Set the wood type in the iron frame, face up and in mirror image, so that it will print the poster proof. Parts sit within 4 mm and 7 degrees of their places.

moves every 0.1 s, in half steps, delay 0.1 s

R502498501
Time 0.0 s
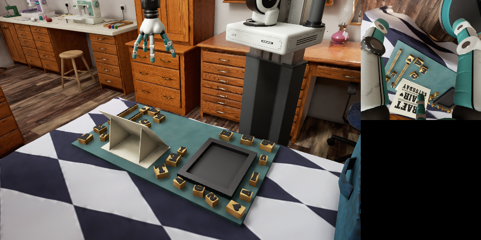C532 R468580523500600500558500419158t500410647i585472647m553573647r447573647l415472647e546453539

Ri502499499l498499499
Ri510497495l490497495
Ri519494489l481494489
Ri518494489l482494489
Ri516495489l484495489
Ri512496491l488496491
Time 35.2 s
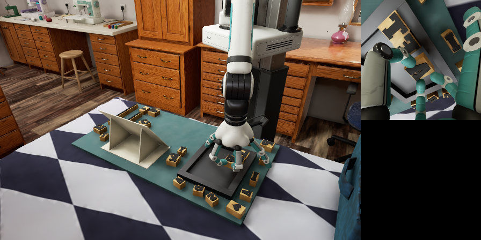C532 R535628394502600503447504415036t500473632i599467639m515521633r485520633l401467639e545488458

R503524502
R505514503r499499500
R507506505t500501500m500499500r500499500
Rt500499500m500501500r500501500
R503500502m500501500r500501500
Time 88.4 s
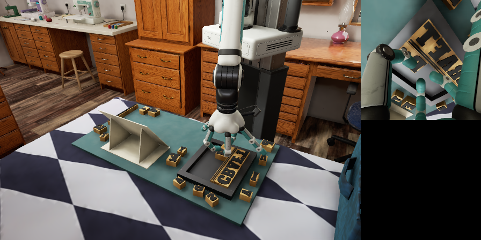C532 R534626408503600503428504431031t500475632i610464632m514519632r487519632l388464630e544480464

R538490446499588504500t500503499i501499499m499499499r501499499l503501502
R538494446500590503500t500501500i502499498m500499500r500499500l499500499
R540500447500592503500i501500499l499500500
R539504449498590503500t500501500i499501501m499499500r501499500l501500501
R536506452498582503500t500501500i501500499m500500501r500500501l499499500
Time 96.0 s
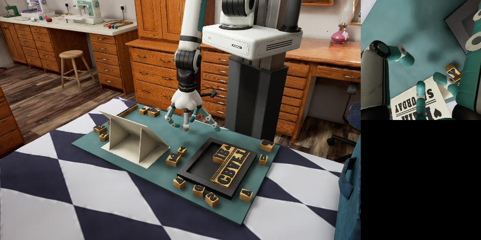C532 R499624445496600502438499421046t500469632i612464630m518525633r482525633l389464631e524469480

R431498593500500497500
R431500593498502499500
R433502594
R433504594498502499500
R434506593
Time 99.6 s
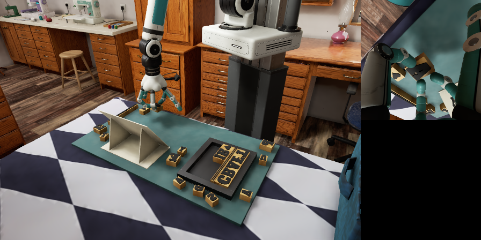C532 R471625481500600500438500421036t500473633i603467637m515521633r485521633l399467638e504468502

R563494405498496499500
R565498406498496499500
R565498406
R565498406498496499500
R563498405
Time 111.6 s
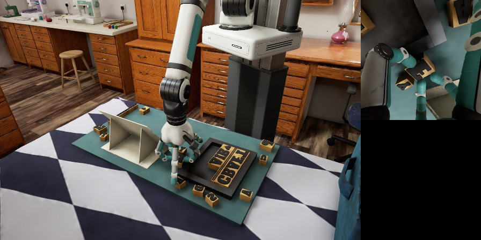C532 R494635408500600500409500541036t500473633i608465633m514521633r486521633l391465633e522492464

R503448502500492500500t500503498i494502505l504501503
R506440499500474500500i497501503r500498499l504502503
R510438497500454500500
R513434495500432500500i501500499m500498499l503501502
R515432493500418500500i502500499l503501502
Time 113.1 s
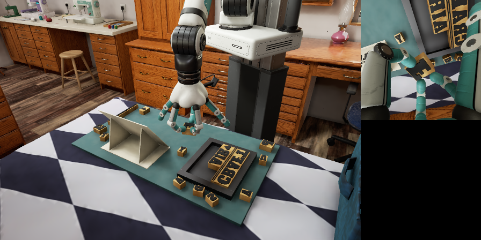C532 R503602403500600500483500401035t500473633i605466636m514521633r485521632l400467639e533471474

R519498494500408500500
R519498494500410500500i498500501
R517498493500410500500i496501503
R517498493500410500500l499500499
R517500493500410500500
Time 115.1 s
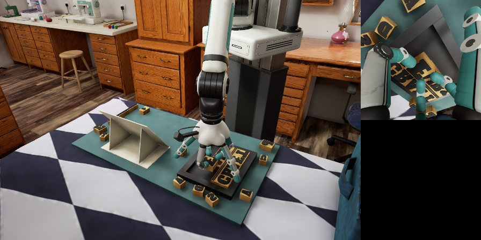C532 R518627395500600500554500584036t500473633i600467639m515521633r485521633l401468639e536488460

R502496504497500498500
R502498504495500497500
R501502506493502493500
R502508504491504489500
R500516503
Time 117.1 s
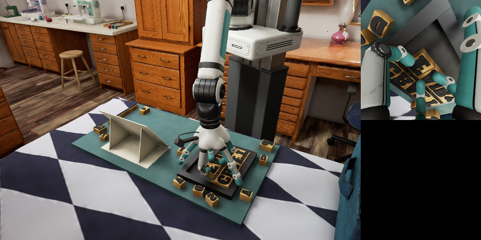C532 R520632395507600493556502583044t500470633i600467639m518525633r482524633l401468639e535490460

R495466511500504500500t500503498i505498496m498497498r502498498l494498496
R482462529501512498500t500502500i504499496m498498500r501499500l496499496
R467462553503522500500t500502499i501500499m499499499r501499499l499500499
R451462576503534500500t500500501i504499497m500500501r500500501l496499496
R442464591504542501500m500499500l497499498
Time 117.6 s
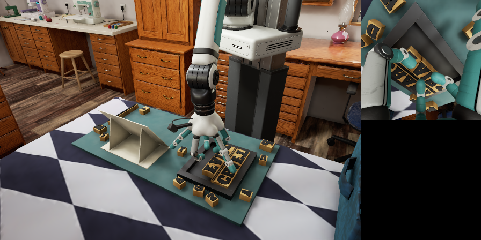C532 R515624403506600494566501576037t500474632i611464631m516522632r484521632l391465633e533482465

R436470600506544499500l496499496
R436476600506544499500
R436486600506546499500
R436492600504544501500l499499499
R436498600504544501500i502499498
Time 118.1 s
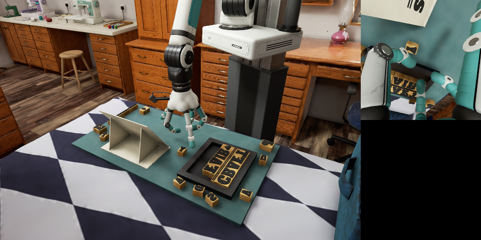C532 R498618428505600495590497543037t500473632i611464631m516521632r484522633l388464629e525471478

R438498601504544501500
R436498600504544501500
R436498600504544501500
R436500600504546501500
R438500598505546503500
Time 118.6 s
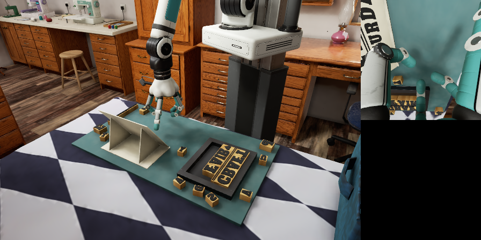C532 R479618457503600497600497498037t500473633i613463629m516521632r484522633l387463629e513466493

R438506598505544503500
R436512600503544502500
R436520600504544501500
R438528598503544502500
R442530591503540502500
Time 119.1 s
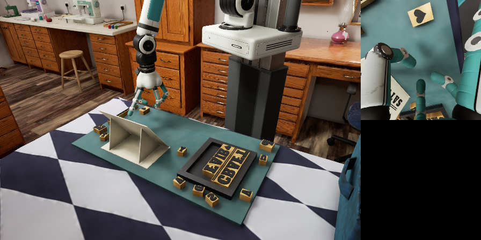C532 R462623483501600499591498458037t500473633i613463629m516521632r484522633l387463629e502469505

R450528580503534502500
R466518554502524501500
R483508527500514503500
R493502510
hold
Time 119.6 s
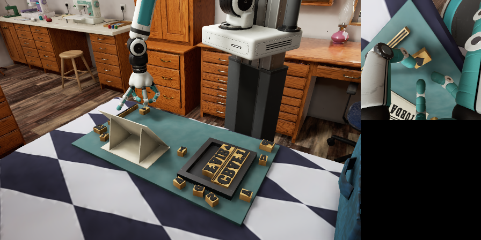C532 R455627495500600499581500441037t500473633i613463629m516521632r484522633l387463629e495472511

hold
hold
R502504501
R504514501
R504528501
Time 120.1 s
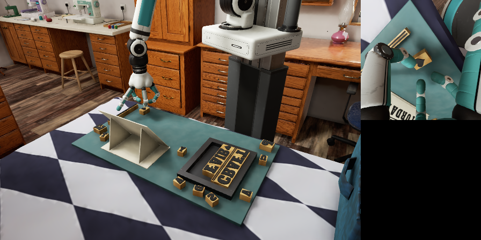C532 R454628496500600500581500441037t500473633i613463629m516521632r484522633l387463629e495473511

R503536500500502500500
R502532501
R502520501t500502500m499499500r501498500
R500508503t500505500m497496500r503495500
R502504501t500508500m495494500r505493500
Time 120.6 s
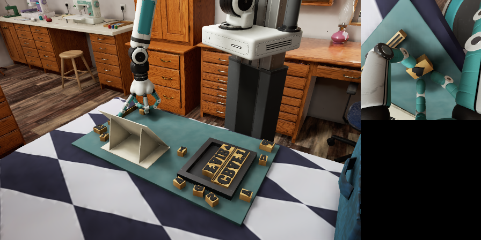C532 R455636495500600500581500441034t500475633i613463629m515520632r485520633l387463629e491478509

Rt500509500m494492500r503496500
Rt500501500m497496500r504496499
Rt500500498i499501501m500499498r501498498l501501501
Rt500501497i496501503m500498496r501497497l505502504
R500498503i495502505m500499497l506502505
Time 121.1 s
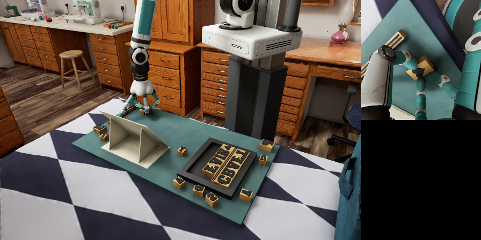C532 R455636495500600500580500441027t500478633i612463630m512517633r488517633l388464630e491479509

R500492503i494502505r500498499l506502505
R502482501t500502499i494502505m501499500l505502504
R504464498500498500500r499498499l505502504
R506446492500496500500i495502503m501498500l506502504
R518434471500486500500
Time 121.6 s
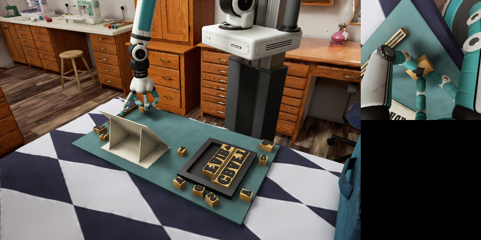C532 R455629495500600500581500442027t500478632i604466637m513517632r488517632l397467637e495473510

R531426446500476500500i496501503
R545420419500464500500
R556416405500458500500
R559414400498456499500
R558412399500454497500
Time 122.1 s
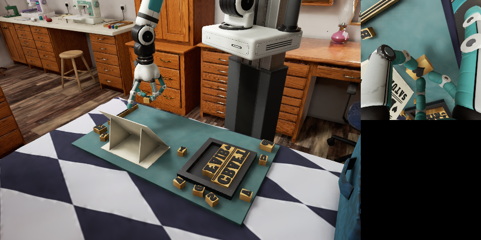C532 R466610476499600500594501466027t500478632i600467639m513517632r488517632l400468639e509462506

R558412399500454497500
R559414397498454499500
R559422397498454499500
R558438399498454499500
R558478399500454500500
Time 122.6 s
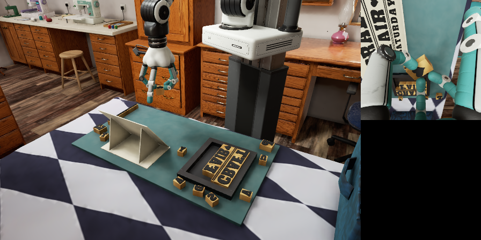C532 R482588446499600500599501512027t500478632i600467640m513517632r488517632l400468639e530454502

R558520399500454500500
R558556399500454497500
R558576399498454499500
R558586399498456499500
R558588399498456499500
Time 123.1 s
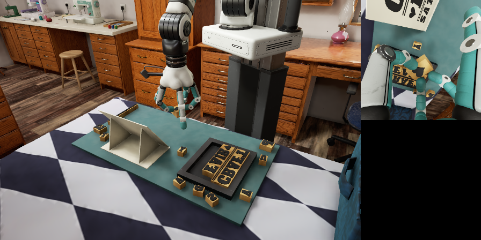C532 R496599420500600501587500549027t500478632i600467640m513517632r488517632l400468639e530462486

R558588399498454499500
R558586401497454500500
R553580408497458500500
R545570419497464500500
R531548446496476499500
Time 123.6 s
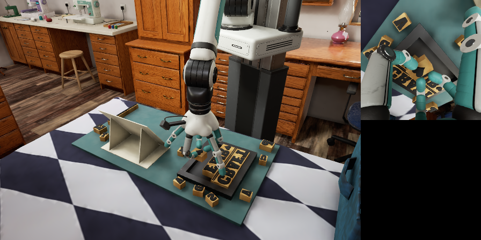C532 R511622394500600501561499579027t500478632i600467640m513517632r488517632l400468639e533484464

R515526472496488499500
R503508492498496499500
hold
hold
hold
hold
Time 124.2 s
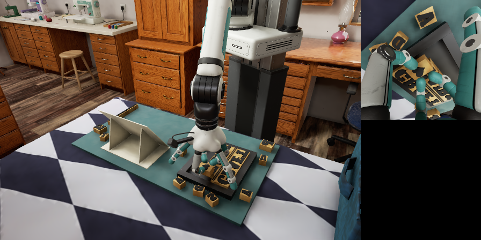C532 R514627388500600500554500584027t500478632i600467640m513517632r488517632l400468639e535493458

R500498503499500502500
R500498503499500504500
R500502503499498509500
R499506502500498510500
R500512503501500508500
R502516501499500504500
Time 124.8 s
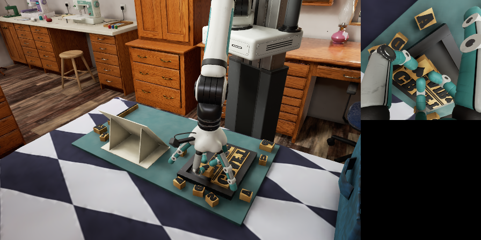C532 R514628388495600500553503585027t500478632i600467640m513517632r488517632l400468639e536493458

R503512502
R505502503
R509498504
R509498504
R505500503
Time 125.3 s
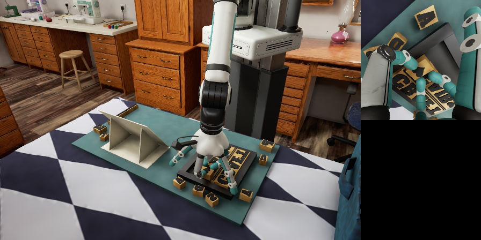C532 R515631388493600500553504585027t500478632i600467640m513517632r488517632l400468639e537494457

R502502501
R502506501
R502508501r499499500
R500506503t500501500m500499500r500499500
R500504503t500499500m500501500r500501500
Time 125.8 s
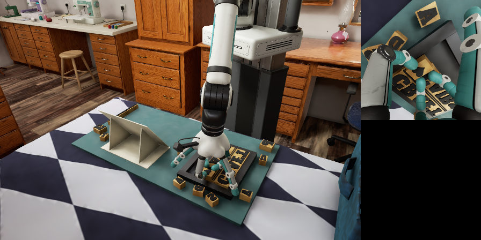C532 R515633388493600500553504585027t500478632i600467640m513517632r487517632l400468639e537496456

R500502503r500501500
Rt500498500m501501500r499501500
Rt500498500m501502500r499502500
Rm502502500r498503500
hold
Rr498502501
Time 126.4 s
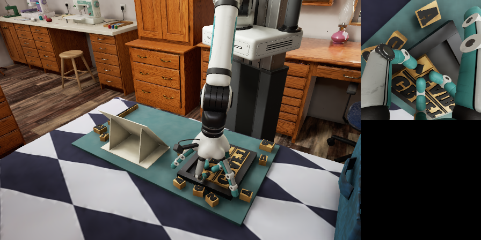C532 R515633388493600500553504585031t500476632i600467640m514519632r487518631l400468639e537496456

Rr498502501
R502494501
R500488503t500502500i513496489m499499500r500500501l487496490
R499474504t500505500m497497500r502497501
R493462510500504500500
R479448527500512500500m497497500r503496500
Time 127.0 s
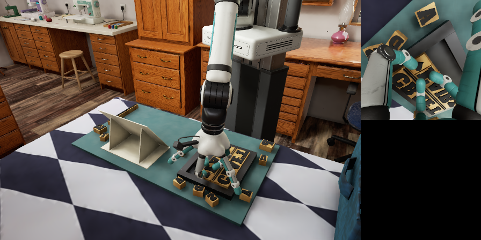C532 R515630388493600500553504584029t500478632i610464631m514518632r486519633l389464631e537494457

R461440551500522500500t500501499i501500500m499499499r501499499l500499500
R443428573498530499500t500501500i501500500m499499500r501499500l500499500
R434422586497536498500i500500501r501499500l501500500
R429418592497540498500t500501499i496501503m499499499r502498499l503501503
R428418594498540499500t500500501i499500500m500499500r501499500l499500500
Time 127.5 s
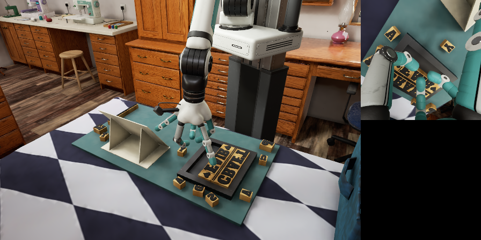C532 R500610407495600499575505566023t500481632i612464630m512516632r489516632l389463630e531474473

R428418594500540500500i501500499
R427418593500540497500t500500501m500500501
R427420593500542497500
R425426594500542497500
R427448595501540498500
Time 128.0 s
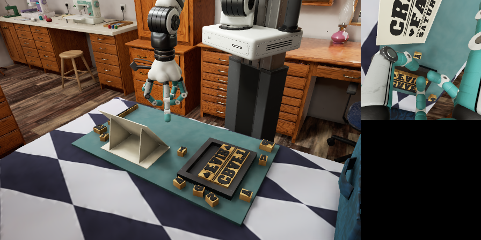C532 R483591429496600499593504537022t500481633i613464629m512516633r489515633l388463630e528461490

R428478594500540500500
R428518591500540500500
R427548593501540498500
R427568593500540497500
R427576593498540499500
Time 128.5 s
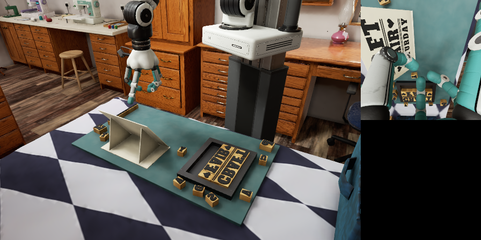C532 R463594454498600500600502500022t500481633i613464629m511516633r489515633l388463630e520458501

R428578594500540500500
R428578594500540500500
R428578594500540500500
R429578592500540500500
R434572586500538500500
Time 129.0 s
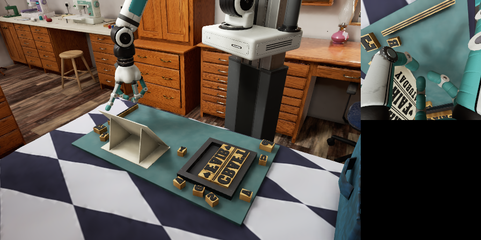C532 R442617480500600499592500460022t500481633i613464629m511516633r489515633l388463630e497472507

R442562574500532500500
R462540549502522501500
R481520526502512501500
R493504510
hold
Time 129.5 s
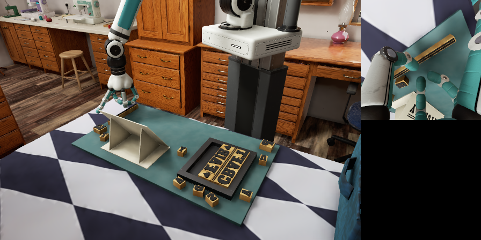C532 R433627492500600500583500444022t500481633i613464629m511516633r489515633l388463630e489481511

hold
hold
R501500498
R501502496
R499510492500498500500
R497520490
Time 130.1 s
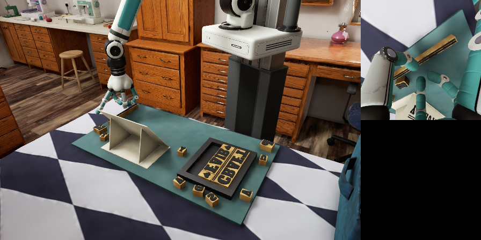C532 R433628491500600500583500445022t500481633i613464629m511516633r489515633l388463630e488481511

R499530492
R499536494
R501528498
R502516501
R502504501
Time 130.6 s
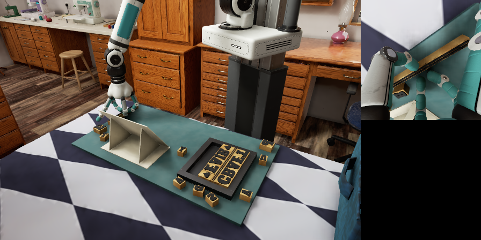C532 R432636489500600500584500445022t500481633i613464629m511516633r489515633l388463630e485488509

hold
Rt500502500m499499500r501499500
Rt500505500m497496500r503496500
Rt500505500
Rt500505500m497496500r503496500
Rt500505500m497496500r503496500
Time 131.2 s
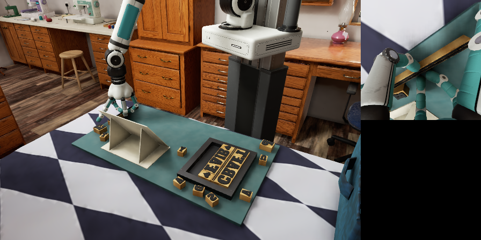C532 R432636489500600500584500445014t500486633i613464629m509513633r491512633l388463630e485488509

Rt500503500m497496500r503496500
Rt500501499m499499499r501499499
Rt500503497i496501503m499498497r501497497l501501501
Ri494502505l503501503
Ri494502505l504501504
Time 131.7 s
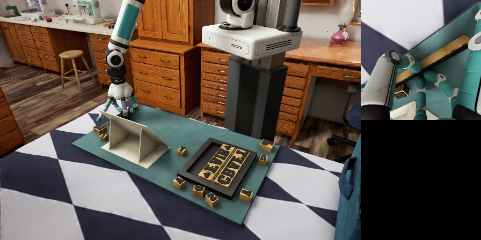C532 R432636489500600500584500445010t500487633i611464631m508511633r493511633l389464631e485488509

Ri495501504l504501503
Rt500502498i495501504
Ri495501504l502501502
Ri495502504l504501503
R502492501
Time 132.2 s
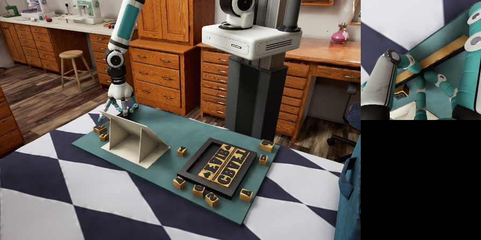C532 R432636489500600500584500445011t500487633i604466636m508511633r492511633l394465635e485488509

R502482501i497501502m500498499l501500501
R503464500l501501501
R511452495
R534452487l499500499
R561458477
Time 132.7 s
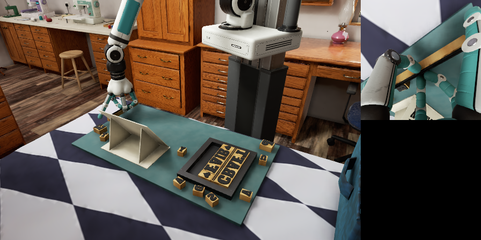C532 R434628488500600500584500445011t500487633i600467639m508511633r492511633l397467638e490480509

R584466464l500500499
R600472456l502500501
R605474452l504501502
R603472448498498499500
R597466439
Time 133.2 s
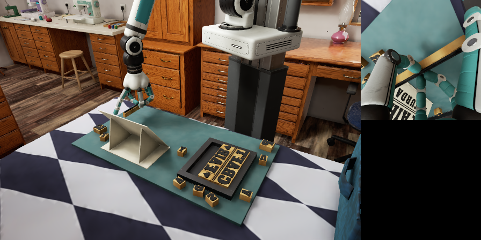C532 R455621479500600500584501445011t500487633i600467639m508511633r492511633l398467638e501470504

R588460428497500498500
R580456419495500497500
R574454413495500497500
R572454409495500497500
R573458407493500495500
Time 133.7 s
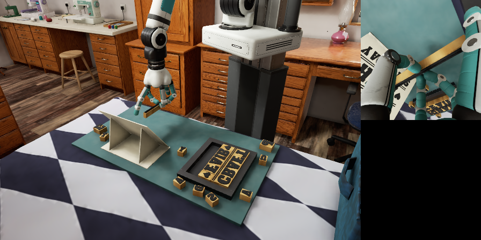C532 R478611459501600498584498446011t500487633i600467639m508511633r492511633l400467639e517462497

R573476407493500495500
R573496407494498498500
R573520407494498498500
R572542409493500495500
R572556409493500495500
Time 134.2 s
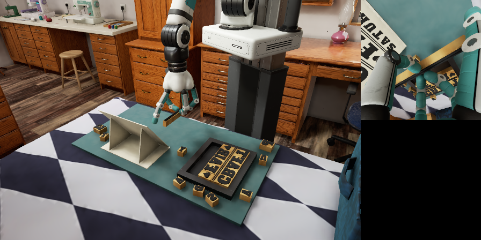C532 R500609431503600493584494447011t500487633i600467639m508511633r492511633l400467639e529464484

R572562409494500498500
R568560416494500498500
R559552427494500498500
R539534452
R520518475m501498499r500496497l500500501
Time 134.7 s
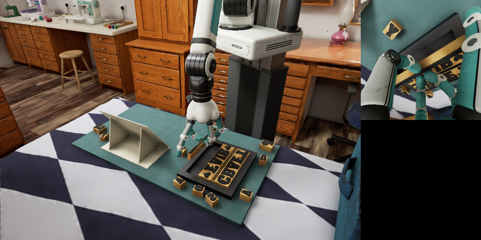C532 R516623410504599490584491447011t500487633i600467639m508511633r492511633l400467639e533476470

R507506490
hold
R499498502498500499500
Rr500497498l500500499
hold
